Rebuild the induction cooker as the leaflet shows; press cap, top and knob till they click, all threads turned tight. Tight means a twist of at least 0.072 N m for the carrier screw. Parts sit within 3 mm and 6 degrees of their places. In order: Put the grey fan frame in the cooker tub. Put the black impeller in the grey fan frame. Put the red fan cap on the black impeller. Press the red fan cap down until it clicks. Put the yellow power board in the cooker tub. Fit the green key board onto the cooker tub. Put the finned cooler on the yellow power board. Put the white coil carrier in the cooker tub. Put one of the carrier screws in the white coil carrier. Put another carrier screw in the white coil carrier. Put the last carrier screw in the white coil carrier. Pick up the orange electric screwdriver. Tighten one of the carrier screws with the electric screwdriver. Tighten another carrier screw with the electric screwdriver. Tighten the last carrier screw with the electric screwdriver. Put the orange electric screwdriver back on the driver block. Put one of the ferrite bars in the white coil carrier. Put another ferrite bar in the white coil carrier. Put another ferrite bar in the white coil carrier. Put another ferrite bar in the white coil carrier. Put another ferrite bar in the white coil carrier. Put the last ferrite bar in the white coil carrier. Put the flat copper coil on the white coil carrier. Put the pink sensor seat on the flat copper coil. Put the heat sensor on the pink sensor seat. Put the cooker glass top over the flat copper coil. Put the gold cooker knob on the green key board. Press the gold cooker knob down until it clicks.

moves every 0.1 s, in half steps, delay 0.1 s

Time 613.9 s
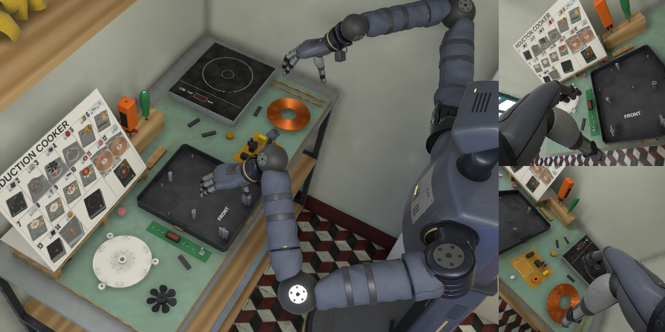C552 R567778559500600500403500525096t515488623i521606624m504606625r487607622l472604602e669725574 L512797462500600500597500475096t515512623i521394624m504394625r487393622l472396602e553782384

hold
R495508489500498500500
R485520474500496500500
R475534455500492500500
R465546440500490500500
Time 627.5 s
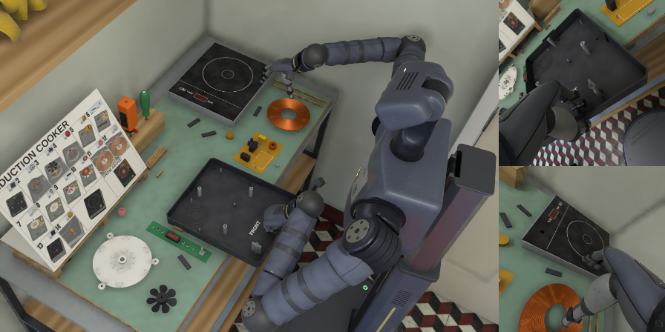C552 R552821588500600500422500562096t515488623i521606624m504606625r487607622l472604602e652772587 L553845462516598491586482452012t515466624i524439625m507439625r490457556l478458551e535816383

Lt500504500r500501504l501502505
Li500498500l500500503
L500492500r500500502
L500480500r500500502l500500502
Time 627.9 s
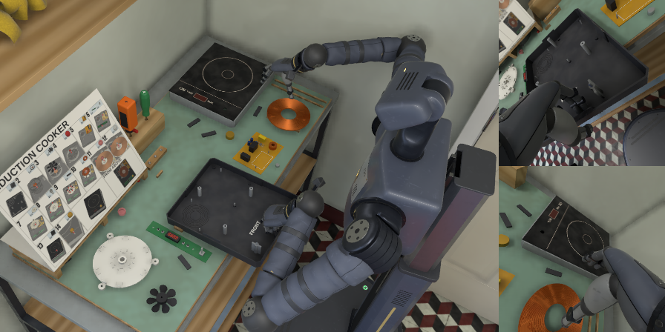C552 R553821588500600500422500562096t515488623i521606624m504606625r487607622l472604602e652772587 L553845462516598491586482452025t515473624i524433625m506432625r490460562l478460557e535816383

L500466500r500500502
L498458500r500500502e479486522
L498464502r500500502e477482522
L498480502r500500502l501501501e486488513
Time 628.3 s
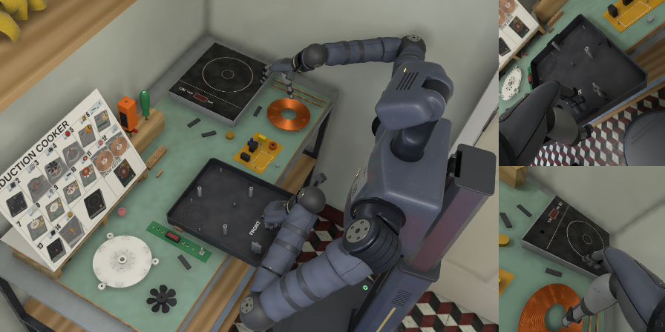C552 R552821588500600500422500562096t515488623i521606624m504606625r487607622l472604602e652772587 L553839462516598491586482452026t515473624i524432625m506432625r490460564l478460558e532815386

Le495496505
hold
hold
hold
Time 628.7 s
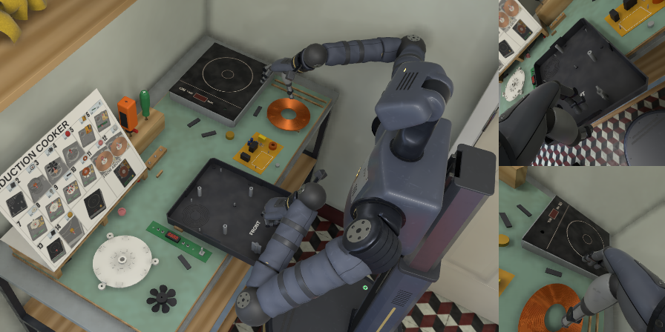C552 R553821588500600500422500562096t515488623i521606624m504606625r487607622l472604602e652772587 L552836462516598491586482452026t515473624i524432625m506432625r490460566l479461560e530813388

L481492508e482480500
L458482515e464454500
L437474521e446426500
L427472522498502504500e443412501
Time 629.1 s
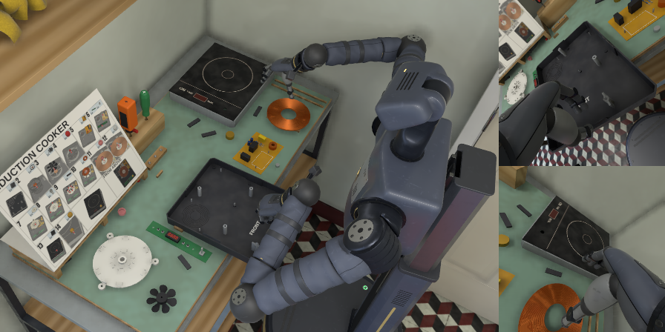C552 R553821588500600500422500562096t515488623i521606624m504606625r487607622l472604602e652772587 L547833464516598491586482452026t515473624i524432625m506432625r490460566l479461560e527809388

L420476517490506513500e455422505
L418482509484510520500e471444511
L423488503479512524500e479458512
L426492499479514526500
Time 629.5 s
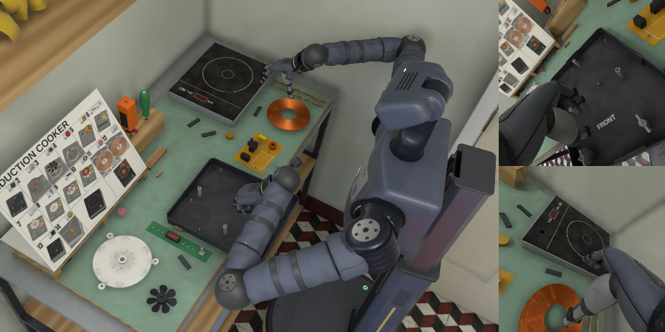C552 R552821588500600500422500562096t515488623i521606624m504606625r487607622l472604602e652772587 L529829467505598481585486449026t515473624i524432625m506432625r490460566l479461560e517793389

L428494500479514528500
L428494498479514528500
L428492500479514528500
L428494500479514528500
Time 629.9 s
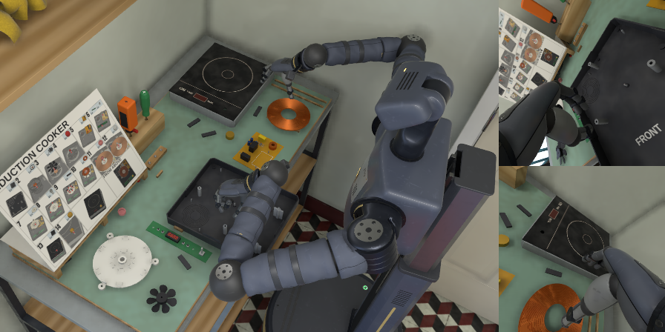C552 R552821588500600500422500562096t515488623i521606624m504606625r487607622l472604602e652772587 L513827466483593466581493442026t515473624i524432625m506432625r490460566l479461560e514786391

L430496498479514528500e489468509
L428496498479514528500
L428494498479514528500
L428496496479514528500
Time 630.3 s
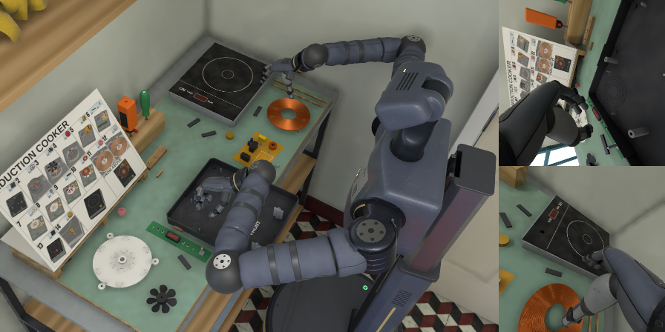C552 R553821588500600500422500562096t515488623i521606624m504606625r487607622l472604602e652772587 L496826465462581455576499435026t515473624i524432625m506432625r490460566l479461560e512780393

L428496496479514528500
L428496498479514528500
L428496498479514528500
L430502496479514526500
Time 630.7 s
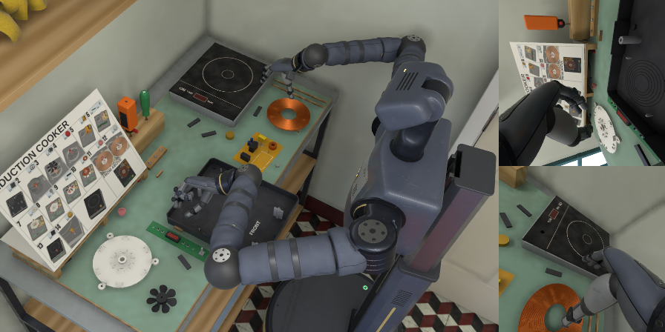C552 R552821588500600500422500562096t515488623i521606624m504606625r487607622l472604602e652772587 L480824464442563448568502427026t515473624i524432625m506432625r490460566l479461560e511776394

L444522497484510520500
L462540498490508515500
L484548498
L496544500
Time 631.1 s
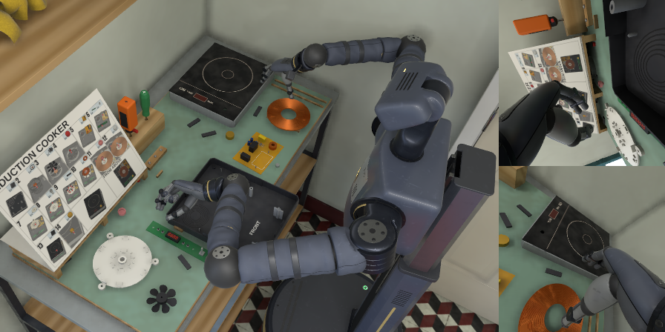C552 R552821588500600500422500562096t515488623i521606624m504606625r487607622l472604602e652772587 L469829463431548446563503422026t515473624i524432625m506432625r490460566l479461560e511777395

L500526500500500500500
hold
hold
L490496479
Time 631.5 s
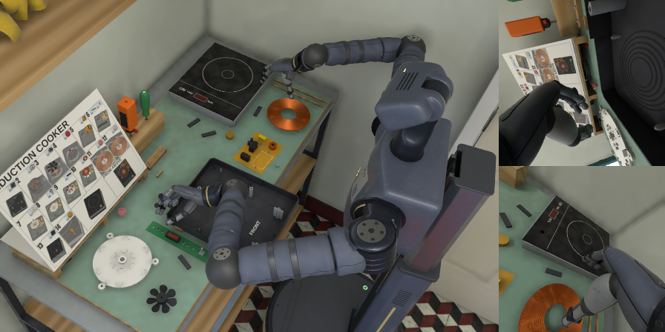C552 R552821588500600500422500562096t515488623i521606624m504606625r487607622l472604602e652772587 L469834463431548446563503422026t515473624i524432625m506432625r490460566l479461560e511780396

L477488457500500502500
L461482433498500502500e503474440
L453478418498500502500e507466426
L450476410498500504500e514468417
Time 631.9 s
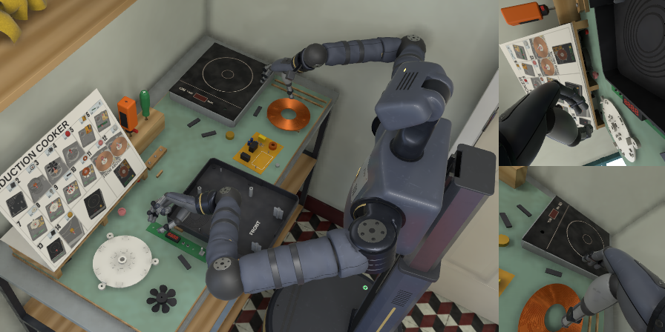C552 R552821588500600500422500562096t515488623i521606624m504606625r487607622l472604602e652772587 L463831453431547445563502422026t515473624i524432625m506432625r490460566l479461560e512777388

L450476408498500504500e520472418
L450474410498500504500e523472422
L450474410e524470430
L448476409498500502500
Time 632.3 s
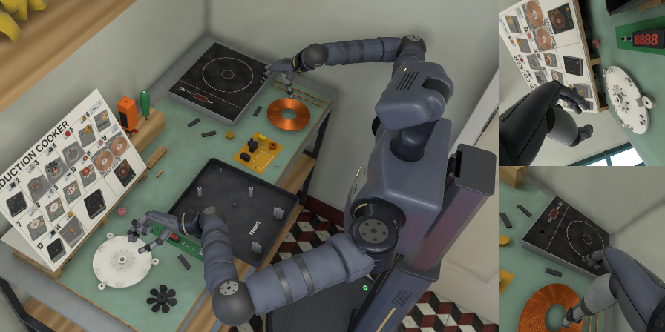C552 R552821588500600500422500562096t515488623i521606624m504606625r487607622l472604602e652772587 L452826434429544445563503422026t515473624i524432625m506432625r490460566l479461560e516771371

L450480412498500504500
L462504431
L475530453
L487544476
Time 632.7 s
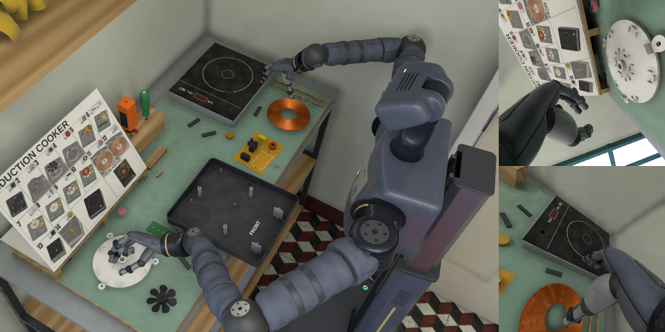C552 R553821588500600500422500562096t515488623i521606624m504606625r487607622l472604602e652772587 L443824417429543444563503422026t515473624i524432625m506432625r490460566l479461560e521767359

L495542493e497512508
L500526502
hold
hold
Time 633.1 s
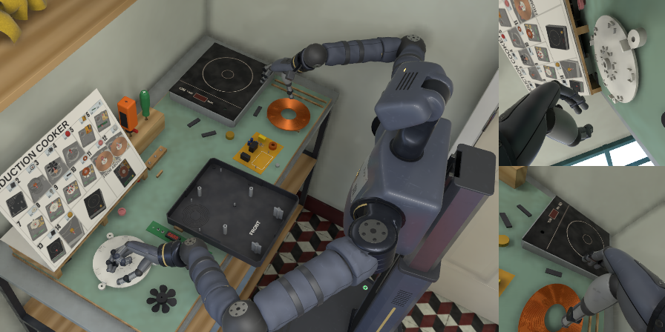C552 R552821588500600500422500562096t515488623i521606624m504606625r487607622l472604602e652772587 L442831415429542444563503422026t515473624i524432625m506432625r490460566l479461560e521770360

hold
Lt500501501i500498501m500501500
Lt500509502i499489503m499508496
Lt500523502i497476502m499521478
Lt500532499i493469498m500522462
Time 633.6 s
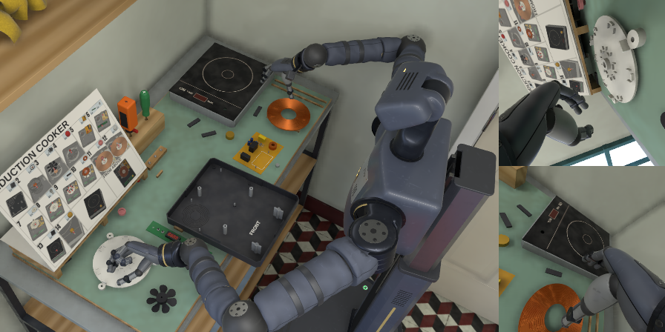C552 R552821588500600500422500562096t515488623i521606624m504606625r487607622l472604602e652772587 L442831415429542444563503422030t515476625i523428627m506435624r490460566l479461560e521770360

Lt500528497i493475496m502512459
Lm501503478
Lt500507498m500502491
Lm500500495
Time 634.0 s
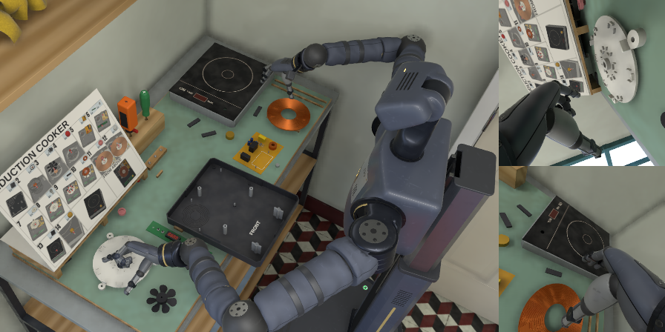C552 R552821588500600500422500562096t515488623i521606624m504606625r487607622l472604602e652772587 L442831415429542444563503422069t515510624i516395624m506456579r490460566l479461560e521770360

hold
L501500508500502498500t500488501i499507501
L501500526501508492500t500484501i499511501
L499498544504516486500t500486501i500515501
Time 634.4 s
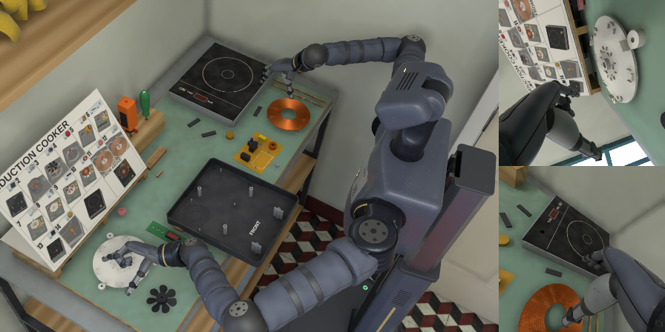C552 R552821588500600500422500562096t515488623i521606624m504606625r487607622l472604602e652772587 L442831416429543445562503422067t515509624i515397624m506456574r490460566l479461560e521770360

L499498556504520482500t500488500i500513500
L501498563506522481500t500487500i500513500
L500498566507524479500t500487500i500512500
L498496566507524479500t500489500i500512500e483474528
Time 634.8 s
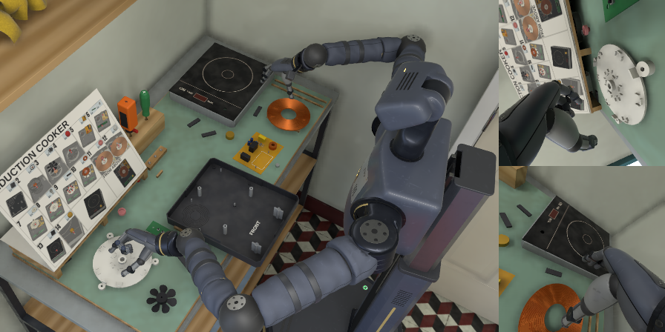C552 R552821588500600500422500562096t515488623i521606624m504606625r487607622l472604602e652772587 L442832427428553456551498414039t515490625i515415625m506456574r490460566l479461560e519768363

L499498564507524479500t500491500i500512500
L499498564507524479500t500495500i500503500
L499500564507522479500t501493499i501508499m500500499r500500499l500500499
L499500564507522479500t500499500i500503500m500500501r499500500l500499500
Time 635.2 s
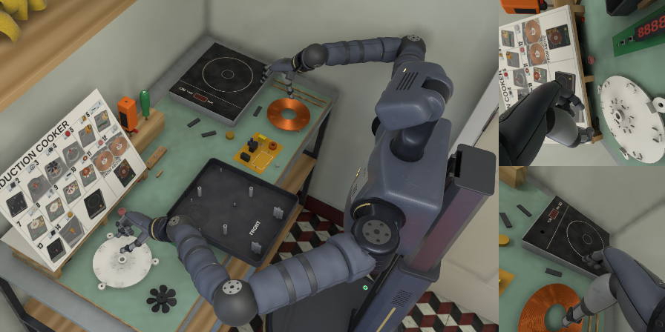C552 R552821588500600500422500562096t515488623i521606624m504606625r487607622l472604602e652772587 L442832442430566471535495406020t515478625i515429625m506456574r490460566l479461560e516763369

L499500564507524479500t501494499i501507499m500501500r500500499
L499498560506522481500t501482495i502518495m500500497r500499498l500500498e483452558
L500498552504518482500t500496499i500503499m500500499r501500500l500501500
L501500546504516484500t499505502i498494502m500500501r500500501
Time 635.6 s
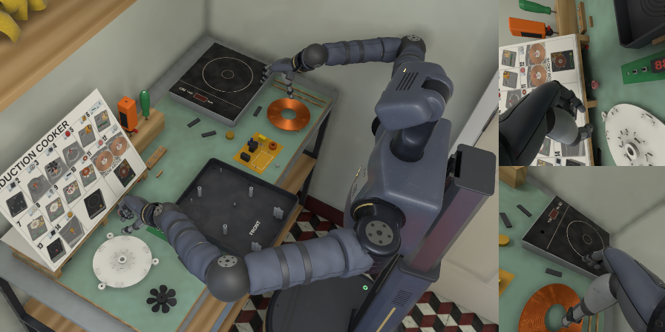C552 R552821588500600500422500562096t515488623i521606624m504606625r487607622l472604602e652772587 L441832455437575483520495402012t516473624i516435624m506457574r490460565l479460559e512755380

L500500536504514486500t499510503i498489503m500500502l500500501e494448572
L499498526503510490500e498464554
L498496520503506494500e499488528
L500500520503504494500
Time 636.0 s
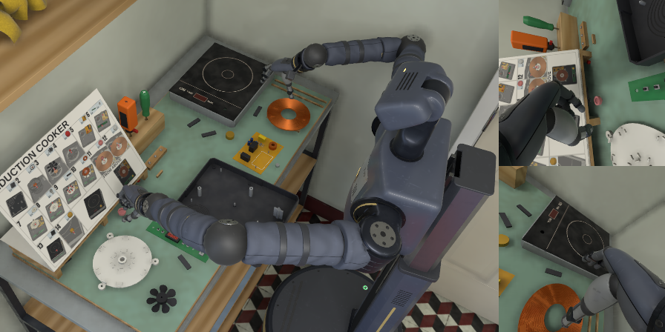C552 R552821588500600500422500562096t515488623i521606624m504606625r487607622l472604602e652772587 L441832465444582493507496400014t515473625i515433625m506457574r490460566l478461559e510745394

L500502518503506494500
L498502514501506494500
L498500516503506494500
L499502522503508494500
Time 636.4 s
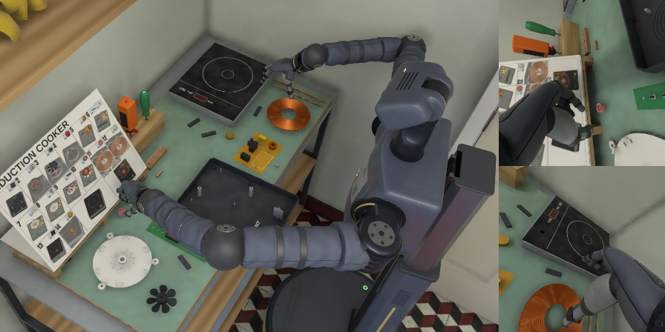C552 R552821588500600500422500562096t515488623i521606624m504606625r487607622l472604602e652772587 L441832468446584496504498400014t515474625i515432625m506457574r490460566l478461559e509752393

L499510530503510490500
L499518530503510490500
L500526518503508494500
L499522506500504498500
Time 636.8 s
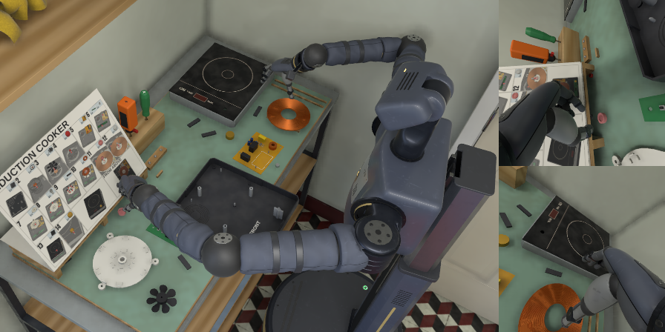C552 R553821588500600500422500562096t515488623i521606624m504606625r487607622l472604602e652772587 L441834475452588501497500400014t515474625i515432625m506457574r490460566l478461559e509762395

L502512502
hold
hold
hold
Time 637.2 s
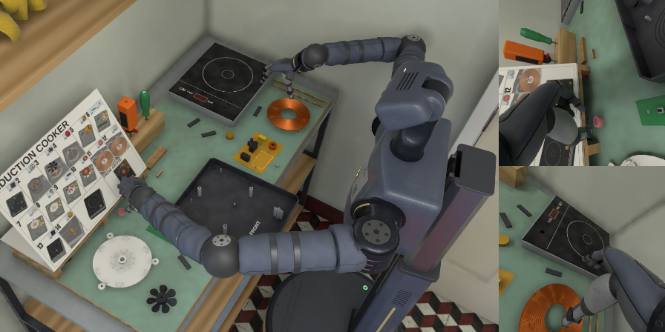C552 R553821588500600500422500562096t515488623i521606624m504606625r487607622l472604602e652772587 L441838476453588502495500400014t515474625i515432625m506457574r490460566l478461559e509765396

L496510500
L492522499
L490528501
L488526501
